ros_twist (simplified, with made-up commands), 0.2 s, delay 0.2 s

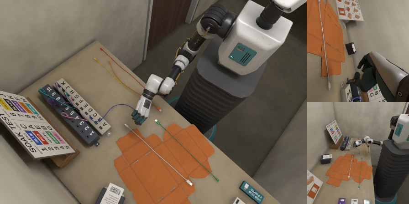R 476 -275 958, 58 -30 -75, 75 57 35, 4, tips 18 33 106, 18 61 108, 6 43 74, -10 40 66, -22 39 60. Base. Camera 797 -92 2041, -39 -13 -91, -53 84 11

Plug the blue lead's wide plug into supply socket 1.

twist: {linear: {x: -0.046, y: -0.006, z: -0.052}, angular: {x: 0.52, y: 0.33, z: -0.30}}
gripper: {position: 0.003}
thumb: {thumb_x: 0.000, thumb_y: 0.000, thumb_z: 0.000}
index: {index_x: 0.000, index_y: 0.000, index_z: 0.000}
middle: {middle_x: 0.000, middle_y: 0.000, middle_z: 0.000}
ring: {ring_x: 0.000, ring_y: 0.000, ring_z: 0.000}
little: {little_x: 0.000, little_y: 0.000, little_z: 0.000}
cmd_vel: {linear: {x: 0.000, y: 0.000}, angular: {z: 0.00}}
